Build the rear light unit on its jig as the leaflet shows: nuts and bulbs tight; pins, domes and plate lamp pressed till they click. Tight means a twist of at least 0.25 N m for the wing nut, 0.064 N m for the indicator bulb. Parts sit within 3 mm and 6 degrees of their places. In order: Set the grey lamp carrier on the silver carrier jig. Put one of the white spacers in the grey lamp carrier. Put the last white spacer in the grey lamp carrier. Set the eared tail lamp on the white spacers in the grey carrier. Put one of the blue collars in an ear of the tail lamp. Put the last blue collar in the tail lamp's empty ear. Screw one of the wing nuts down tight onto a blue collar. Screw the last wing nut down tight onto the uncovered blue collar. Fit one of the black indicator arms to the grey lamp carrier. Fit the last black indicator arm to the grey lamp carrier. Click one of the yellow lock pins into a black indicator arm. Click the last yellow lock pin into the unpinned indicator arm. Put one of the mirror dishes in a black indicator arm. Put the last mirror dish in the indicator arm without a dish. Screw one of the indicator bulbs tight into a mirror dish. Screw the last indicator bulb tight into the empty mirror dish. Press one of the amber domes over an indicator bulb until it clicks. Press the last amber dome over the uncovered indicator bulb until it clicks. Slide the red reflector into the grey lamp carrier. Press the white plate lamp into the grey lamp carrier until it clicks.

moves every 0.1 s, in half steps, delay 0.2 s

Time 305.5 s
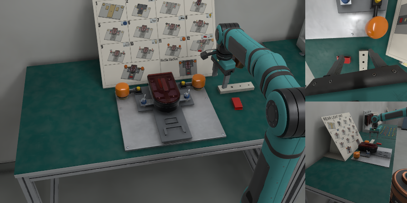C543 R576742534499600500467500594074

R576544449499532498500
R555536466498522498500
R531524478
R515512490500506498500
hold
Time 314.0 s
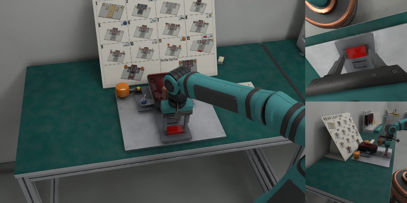C543 R525750479500600500402500481072

R591452578500508500500
R602478589500510500500
R608494595500510500500
R611504598500512498500
R610508600502512498500
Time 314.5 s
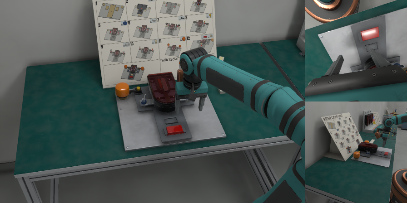C543 R540740492499600499401499486081

R608510604502512498500
R606508605502512498500
R603508607500512498500
R603510609500512498500
R598510611500512498500
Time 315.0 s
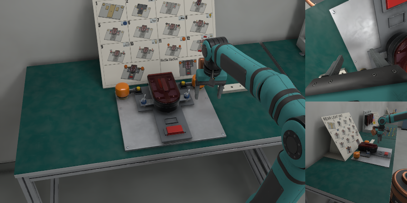C543 R560742512499600500400499494081

R596510614502514498500
R592510616502514498500
R588510618502516498500
R582510622502516498500
R577510625500516498500
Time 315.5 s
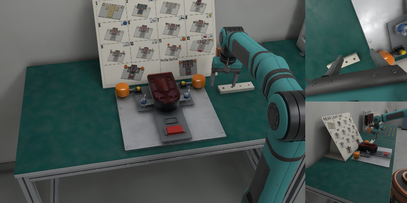C543 R579743534499600500400499503081

R570510630500518498500
R563510633500518498500
R551510637502518498500
R541510640502520498500
R525512642502522500500
